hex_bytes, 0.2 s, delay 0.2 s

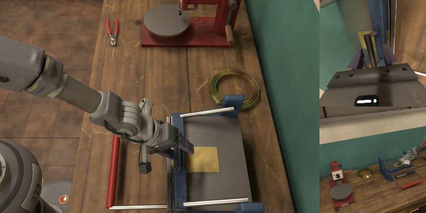R 59 760 347, 62 79 0, -79 62 0, 55. Camera 923, 0 84 55, 100 0 0

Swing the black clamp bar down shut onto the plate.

804805800800800800006
